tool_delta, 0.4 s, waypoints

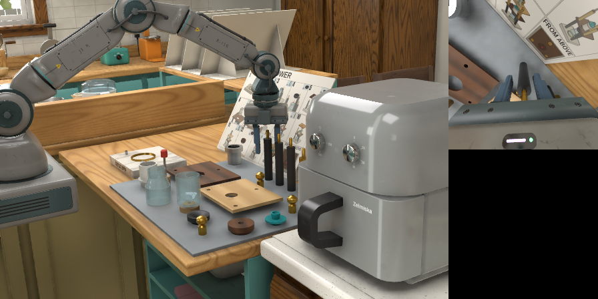R 96 437 1526, 1 100 0, 98 -1 -19, 40. Base. Camera 1422, -1 27 96, 100 5 0

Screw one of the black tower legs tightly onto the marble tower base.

R500500500500500500460
